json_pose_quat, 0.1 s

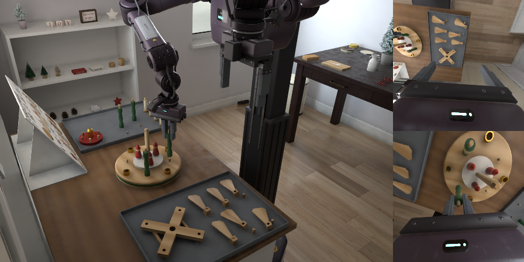R 387 19 140, 0 0 -100, 51 -86 0, 19. L 414 398 454, 0 0 -100, 0 100 0, 110. Base. Camera 884 911 747, -49 -71 -50, -83 56 2
{"right": {"position": [0.387, 0.019, 0.140], "rotation": [0.000, -0.965, -0.263, 0.000], "gripper": 0.019}, "left": {"position": [0.414, 0.398, 0.454], "rotation": [0.001, 0.000, -1.000, 0.000], "gripper": 0.110}, "base": [0.000, 0.000, 0.000]}

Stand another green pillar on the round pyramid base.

{"right": {"position": [0.387, 0.018, 0.136], "rotation": [0.000, -0.965, -0.263, -0.001], "gripper": 0.000}, "left": {"position": [0.414, 0.399, 0.454], "rotation": [0.000, 0.000, -1.000, 0.000]}}
